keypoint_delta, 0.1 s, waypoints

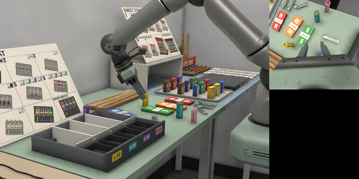R 37 326 1361, 53 84 9, 2 10 -99, 44. Base. Camera 415, 0 22 97, 100 -2 0

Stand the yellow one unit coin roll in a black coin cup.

R489519582531466515553458517
